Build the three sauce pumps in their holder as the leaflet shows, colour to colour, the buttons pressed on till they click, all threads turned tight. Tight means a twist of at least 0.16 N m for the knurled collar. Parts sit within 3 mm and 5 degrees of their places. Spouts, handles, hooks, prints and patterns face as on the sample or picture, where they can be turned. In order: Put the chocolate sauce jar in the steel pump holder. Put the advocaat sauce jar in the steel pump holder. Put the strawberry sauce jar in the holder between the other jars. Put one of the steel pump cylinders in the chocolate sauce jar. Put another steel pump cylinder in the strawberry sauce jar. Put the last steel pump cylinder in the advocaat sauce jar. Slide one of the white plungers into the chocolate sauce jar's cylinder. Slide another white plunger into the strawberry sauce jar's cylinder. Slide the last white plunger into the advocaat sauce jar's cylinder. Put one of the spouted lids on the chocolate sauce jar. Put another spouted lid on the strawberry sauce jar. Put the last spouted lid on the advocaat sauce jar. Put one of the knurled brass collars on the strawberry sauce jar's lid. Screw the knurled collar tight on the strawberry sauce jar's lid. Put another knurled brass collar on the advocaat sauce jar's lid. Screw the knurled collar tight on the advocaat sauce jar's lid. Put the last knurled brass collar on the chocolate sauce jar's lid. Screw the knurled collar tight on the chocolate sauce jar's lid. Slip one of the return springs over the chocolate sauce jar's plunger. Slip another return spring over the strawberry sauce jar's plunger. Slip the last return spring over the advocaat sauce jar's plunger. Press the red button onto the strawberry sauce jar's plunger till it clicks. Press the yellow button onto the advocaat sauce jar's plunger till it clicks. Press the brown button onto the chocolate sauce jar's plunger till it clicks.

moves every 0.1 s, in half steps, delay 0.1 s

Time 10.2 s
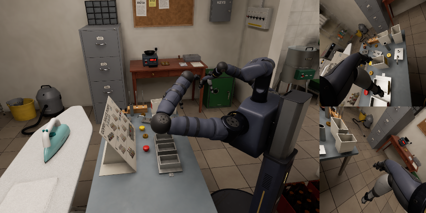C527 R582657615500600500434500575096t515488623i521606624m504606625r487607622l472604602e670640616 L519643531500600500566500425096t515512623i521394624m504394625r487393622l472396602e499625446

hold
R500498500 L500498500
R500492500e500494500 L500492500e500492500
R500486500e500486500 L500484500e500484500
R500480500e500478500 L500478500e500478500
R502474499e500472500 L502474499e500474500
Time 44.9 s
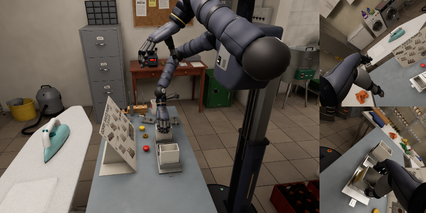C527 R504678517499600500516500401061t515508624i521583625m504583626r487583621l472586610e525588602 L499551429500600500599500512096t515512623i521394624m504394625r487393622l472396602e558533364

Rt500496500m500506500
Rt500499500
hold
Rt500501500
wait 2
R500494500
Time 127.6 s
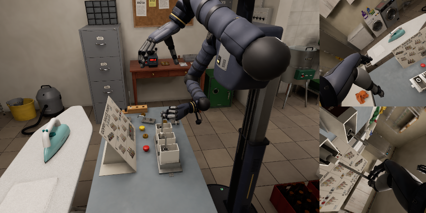C527 R502637490405508529471500404003t514537624i524554625m507554626r491540559l480537557e548623578 L499551429500600500599500512096t515512623i521394624m504394625r487393622l472396602e558533364

hold
hold
hold
hold
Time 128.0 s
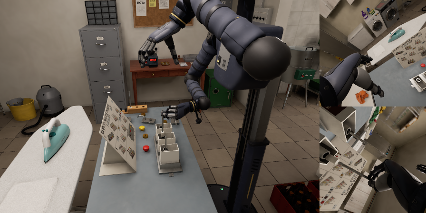C527 R502636490405508529471500404003t514537624i524554625m507554626r491540559l480537557e548622578 L499551429500600500599500512096t515512623i521394624m504394625r487393622l472396602e558533364

R500500500499500498500
R500500500497500497500
R500500500496500495500
hold
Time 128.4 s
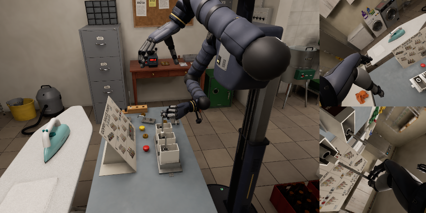C527 R502637490405510529471499404003t514537624i524554625m507554626r491540559l480537557e548622578 L499551429500600500599500512096t515512623i521394624m504394625r487393622l472396602e558533364

R501498502499498498500
hold
R498500501
hold
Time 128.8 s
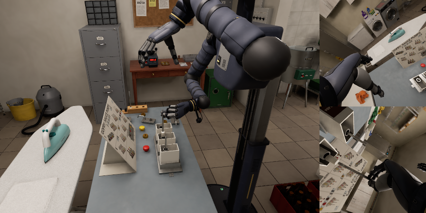C527 R502636490405512528472498404003t514537624i524554625m507554626r491540559l480537557e548622579 L499551429500600500599500512096t515512623i521394624m504394625r487393622l472396602e558533364

hold
hold
R503500497
hold
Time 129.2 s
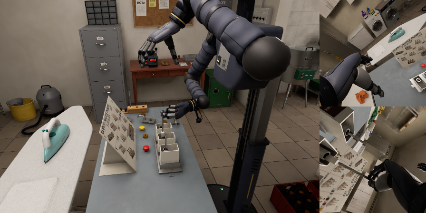C527 R502636490405512528472498404003t514537624i524554625m507554626r491540559l480537557e548622579 L499551428500600500599500512096t515512623i521394624m504394625r487393622l472396602e558533364

R504500499
R504500499
R503502497
R502508499
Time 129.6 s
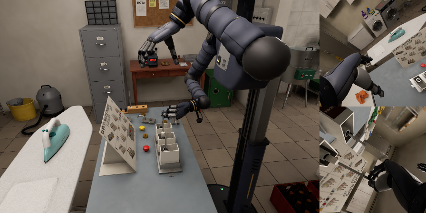C527 R503637490405512528472498404003t514537624i524554625m507554626r491540559l480537557e548622579 L499551429500600500599500512096t515512623i521394624m504394625r487393622l472396602e558533364

R500512500
R500510500
R500508500
hold
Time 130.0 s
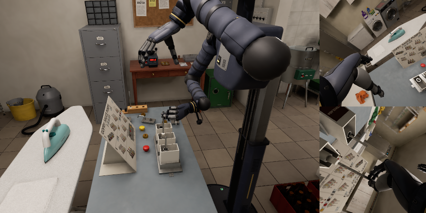C527 R503639489405511528472498404003t514537624i524554625m507554626r491540559l480537557e549623578 L499551429500600500599500512096t515512623i521394624m504394625r487393622l472396602e558533364

hold
hold
R498512501e494498499
R498524501499500498500
R498532501
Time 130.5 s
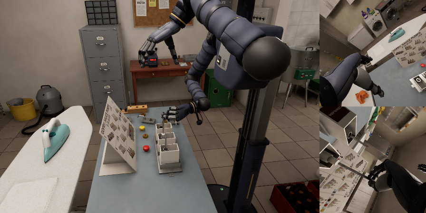C527 R503640489405511528472498404003t514537624i523554625m507554626r491540559l480537557e548622578 L499551429500600500599500512096t515512623i521394624m504394625r487393622l472396602e558533364

R500538503
R500542503
R500542500
R500542500
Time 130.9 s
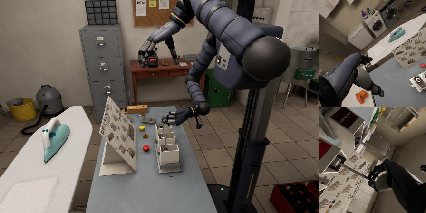C527 R502647490405512528472498404003t513537624i523554625m507554626r491540559l480537557e549623578 L499551429500600500599500512096t515512623i521394624m504394625r487393622l472396602e558533364

R498542501499500498500
R498542501
R498542501e498502491
R501536502500500497500
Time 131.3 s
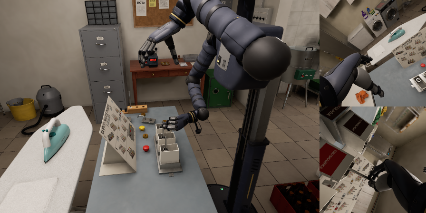C527 R502655490405512528472497404003t513537624i523554625m507554626r491540559l480537557e551624576 L499551428500600500599500512096t515512623i521394624m504394625r487393622l472396602e558533364

R500528503
R500520500
R500512500
R500508500
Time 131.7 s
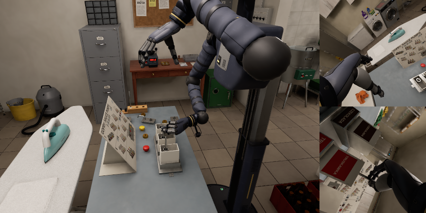C527 R502661490405513528472498404003t514537624i523554625m507554626r491540559l480537557e551625574 L499551429500600500599500512096t515512623i521394624m504394625r487393622l472396602e558533364

hold
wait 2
Rt502507498i499497499m500496498l500499501
Rt501500500i500500501m500499500l500500501
Rt500499500i500502500m500502500l500501500
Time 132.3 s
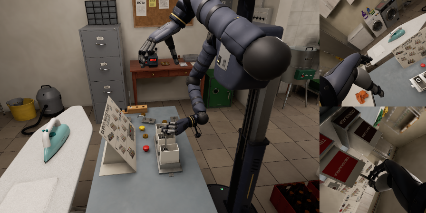C527 R502661490405513528472497404004t513536624i523555626m507555626r491540559l480537557e551625574 L499551429500600500599500512096t515512623i521394624m504394625r487393622l472396602e558533364

Rt501498500i500503500m500503500l500501500
Rt501497499i500504499m500504499
Rt501493500i500508500m500509500r500500502
Rt501495500i500507500r500500503l500501501
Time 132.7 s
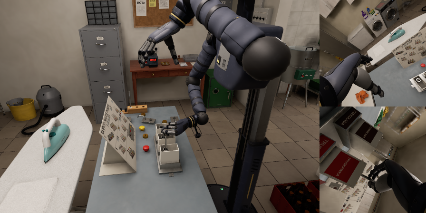C527 R502662490405513528472498404010t513533624i523558625m507558625r491540559l479537557e551625574 L499551428500600500599500512096t515512623i521394624m504394625r487393622l472396602e558533364

Rt501497500r500500504l500501502
Rt501499500r499501503l500501502
Rr499501503
Rr500500502
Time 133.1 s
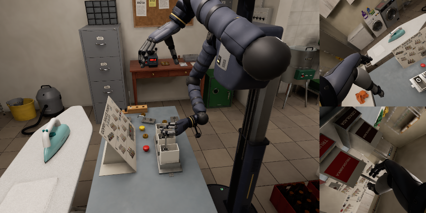C527 R502662490405513528472498404021t514529624i523564626m507565626r490540563l479538559e551625574 L499551429500600500599500512096t515512623i521394624m504394625r487393622l472396602e558533364

Rt501500500r500500502
hold
Rr500500501
hold
R500496500
R500488500
R501472502
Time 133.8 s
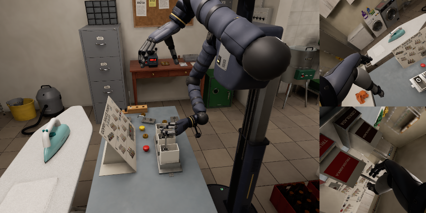C527 R502662490405513528472498404022t515529624i523564626m507565626r490540566l479539559e551625574 L499551429500600500599500512096t515512623i521394624m504394625r487393622l472396602e558533364

R501450502
R498430501
R498412501e484488518
R500402500e480488513
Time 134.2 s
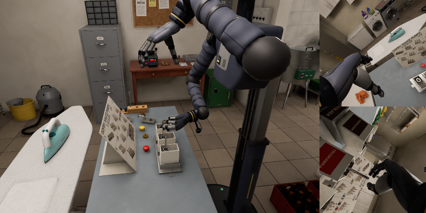C527 R502652490405514528472498404022t515529624i523564626m507565626r490540566l479539559e550624577 L499551429500600500599500512096t515512623i521394624m504394625r487393622l472396602e558533364

R500402500e483490508
R500416500e487492503
R500438500
R500464500
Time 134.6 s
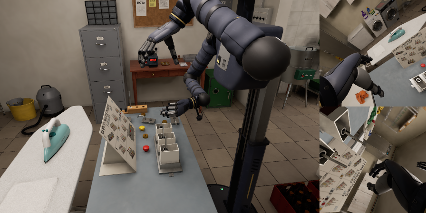C527 R502631490405514527472498404022t515529624i523564626m507565626r490540566l479539559e547621579 L499551429500600500599500512096t515512623i521394624m504394625r487393622l472396602e558533364

R500486500
hold
R500500500
hold
B504500500
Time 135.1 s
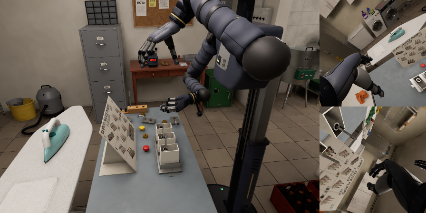C527 R502627490405513528472498404022t515529624i523564626m507565626r490540566l479539559e546621579 L499551429500600500599500512096t515512623i521394624m504394625r487393622l472396602e558533364

B516500500
B531500500
B538500500
B533500500
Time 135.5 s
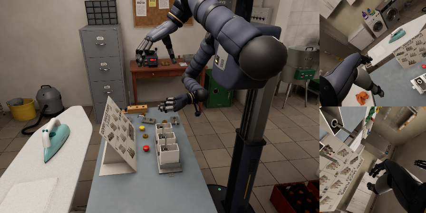C527 R498626489405513528472497404022t515529624i523564626m507565626r490540566l479539559e539621578 L495551428499600500599501512096t515512623i521394624m504394625r487393622l472396602e552533363

B520500500
hold
hold
hold
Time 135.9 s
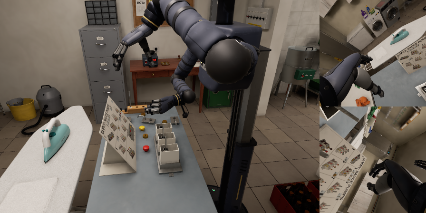C527 R482628488405514528472498404022t515529624i523564626m507565626r490540566l479539559e530621577 L478553426502600500599498512096t515512623i521394624m504394625r487393622l472396602e542533362

hold
hold
hold
hold
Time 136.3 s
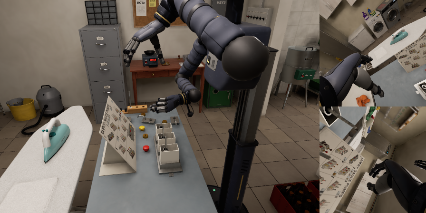C527 R489626488405513528472497404022t515529624i523564626m507565626r490540566l479539559e530621577 L486550427499600500599501512096t515512623i521394624m504394625r487393622l472396602e543533362

hold
hold
R511496504
R498502517
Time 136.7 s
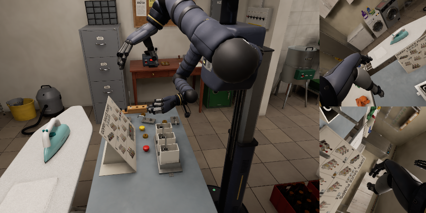C527 R486627488405514528472498404022t515529624i523564626m507565626r490540566l479539559e530621577 L483552427500600500599500512096t515512623i521394624m504394625r487393622l472396602e542533362

R482508535
R467516565
R463520591e502448588 L496502501
R464520608501502502500e504434597
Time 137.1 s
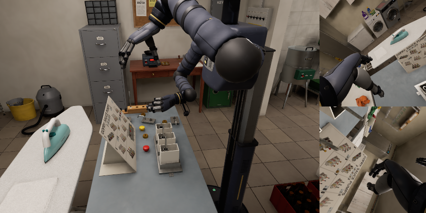C527 R483628496405514528472498404022t515529624i523564626m507565626r490540566l479539559e530617585 L483552426500600500599500512096t515512623i521394624m504394625r487393622l472396602e542533362

R464520614e510428592
R462522613e515424586
R458524611501502502500e519426575
R457524612e520428563
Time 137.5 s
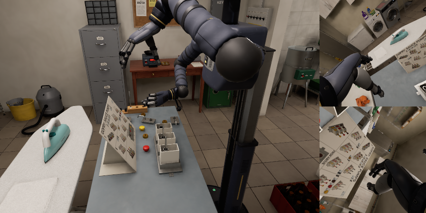C527 R475633520405513528471498404022t515529624i523564626m507565626r490540566l479539559e532602606 L484551427500600500599500512096t515512623i521394624m504394625r487393622l472396602e542533362

R458524611501502502500e518430555
R459522612
R459522612501502502500
R461522614
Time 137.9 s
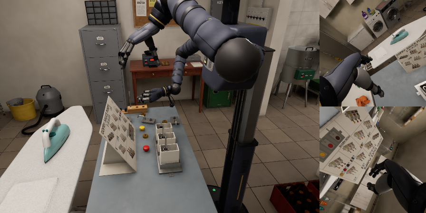C527 R466638544405511530470499405022t515529624i523564626m507565626r490540566l479539559e537586618 L483552427500600500599500512096t515512623i521394624m504394625r487393622l472396602e542533362

R461522611501502502500 L500500500
R458524611
R458524611
R459522612501502502500
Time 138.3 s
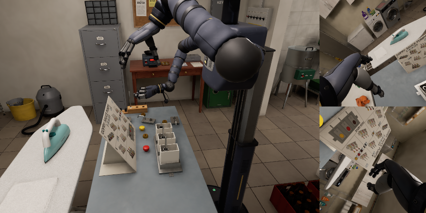C527 R457643569405510531469499405022t515529624i523564626m507565626r490540566l479539559e540577623 L483552427500600500599500512096t515512623i521394624m504394625r487393622l472396602e542533362

R459522612
R461524611
R461524611e485504494
R460522607500502500500
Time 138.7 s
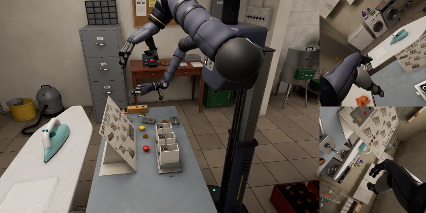C527 R448648594405509531469500405022t515529624i523564626m507565626r490540566l479539559e540575623 L483551427500600500599500512096t515512623i521394624m504394625r487393622l472396602e542533362

R461518598
R473516575500502500500
R485510548
R495504522
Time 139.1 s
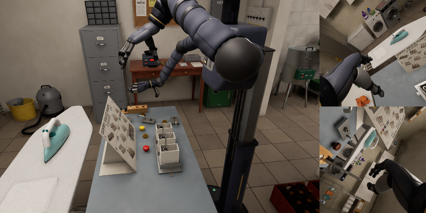C527 R440652615406509532468500405022t515529624i523564626m507565626r490540566l479539559e536579621 L483552427500600500599500512096t515512623i521394624m504394625r487393622l472396602e542533362

R499500506
hold
hold
R496512501
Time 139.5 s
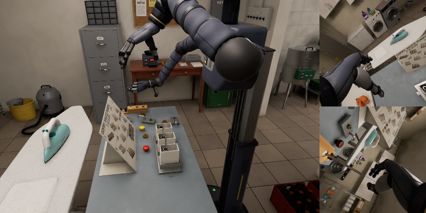C527 R440653617406509532468500405022t515529624i523564626m507565626r490540566l479539559e536580620 L483552427500600500599500512096t515512623i521394624m504394625r487393622l472396602e542533362

R492524499
R493534498501500502500
R494536499
R499532498
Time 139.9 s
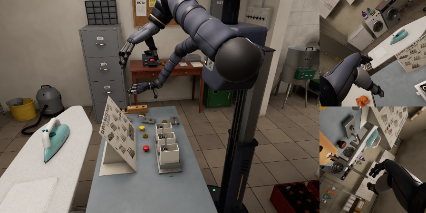C527 R438657617406508532468500405022t515529624i523564626m507565626r490540566l479539559e534584617 L483552427500600500599500512096t515512623i521394624m504394625r487393622l472396602e542533362

R500526500
R500518500
R500512500
hold
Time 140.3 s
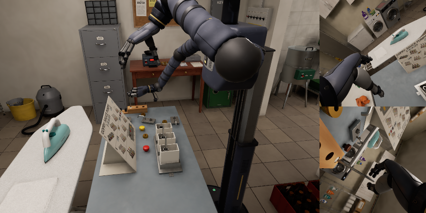C527 R438663617406508532468500405022t515529624i523564626m507565626r490540566l479539559e532590614 L483552427500600500599500512096t515512623i521394624m504394625r487393622l472396602e542533362

hold
hold
Rt500504500i500494499m500494499
hold
Rt500504500i500495500m500494500
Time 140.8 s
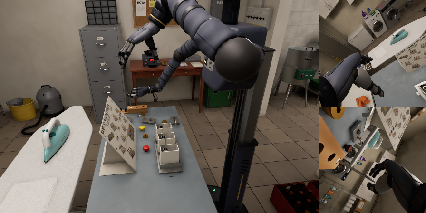C527 R438664617406508532468500405020t515529624i523563625m507564626r490540566l479539559e532591613 L483552427500600500599500512096t515512623i521394624m504394625r487393622l472396602e542533362

Rt500504500i500497500m500495500
Ri500496500m500495500
Rt500504500i500496500m499494500
Rt500504500i500496500m499495500
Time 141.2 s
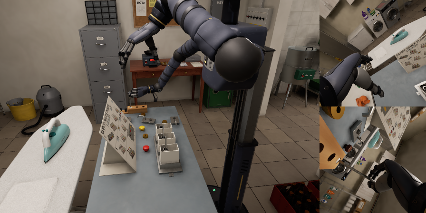C527 R438664617406508532468500405008t515534624i523557625m507557625r490540566l479539559e532591613 L483552427500600500599500512096t515512623i521394624m504394625r487393622l472396602e542533362

Rt500499500i500495500m500500499
Rt500504498i500499499m500498498
Rt501510496i499497498m500495497r500500498l500501498
Rt501516495i499496497m499493497r500500497l501500497
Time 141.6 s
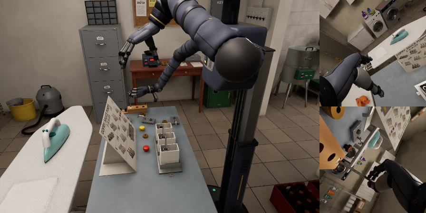C527 R438664617406508532468500405006t515534625i524554626m506554625r490540566l479539559e532591613 L483552427500600500599500512096t515512623i521394624m504394625r487393622l472396602e542533362

Ri499494498l501500497
Rm499493497r500500497l501500497
Rm500492497r500500497
Rl500500498
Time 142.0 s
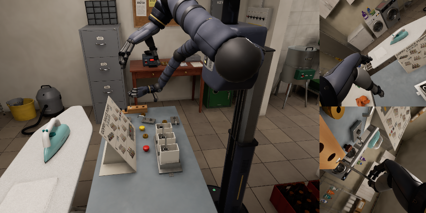C527 R438664617406508532468500405003t515537624i524555625m506554625r490540563l479539556e532591613 L483552427500600500599500512096t515512623i521394624m504394625r487393622l472396602e542533362

Rm500492496r500500497l500500498
hold
Rl501500502
hold
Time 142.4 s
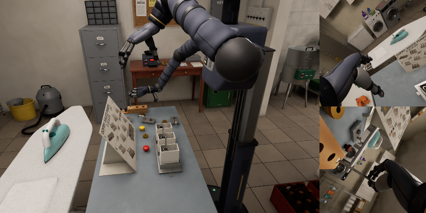C527 R438664617406508532468500405003t515536624i524554625m507554625r491540559l479539553e532591613 L483552427500600500599500512096t515512623i521394624m504394625r487393622l472396602e542533362

Rm499494497
Rl501499501
Rl501499501
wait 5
R500498500
R500494500
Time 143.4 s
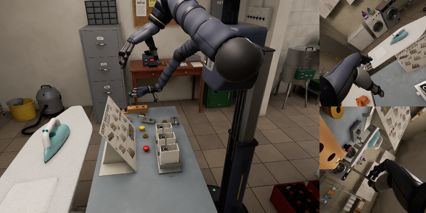C527 R438664617406508532468500405003t515536624i524554625m507554625r491540559l480538556e532591613 L483552427500600500599500512096t515512623i521394624m504394625r487393622l472396602e542533362

R500484500
R500474500
R502458499
R507444492
